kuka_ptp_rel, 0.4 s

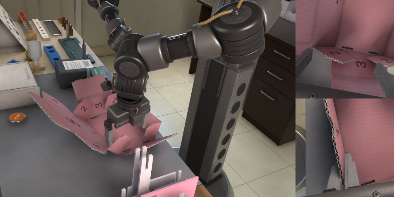R joints 29 26 -88 98 -18 -50 17, 356 -49 21, 30 34 -89, 95 -2 31, 3. L joints 63 16 -95 68 -65 -7 49, 495 111 93, -13 -17 -98, -99 3 13, 110. Torso joints 897. Base. Camera 962 666 668, -59 -61 -53, -76 65 10

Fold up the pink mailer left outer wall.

R: PTP_REL {A1 1.58, A2 -1.97, A3 6.75, A4 -3.47, A5 -18.71, A6 4.78, A7 11.95}
R: GRIP(0.0)
L: PTP_REL {A1 -1.31, A2 3.19, A3 -1.40, A4 10.04, A5 1.05, A6 -4.08, A7 5.72}
L: GRIP(100.0)
